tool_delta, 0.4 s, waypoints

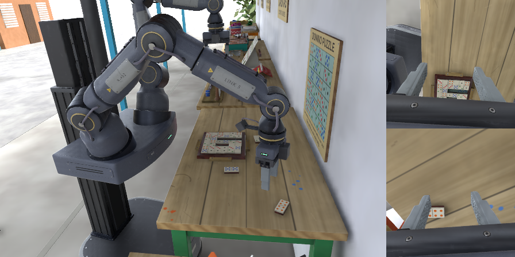R 176 461 653, -1 100 1, 52 0 85, 61. L 87 237 1236, 0 100 0, 99 0 -17, 70. Base. Camera 518, -3 41 91, 100 8 0

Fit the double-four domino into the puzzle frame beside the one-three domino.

R452458509500499509500 L500500500 B500500500
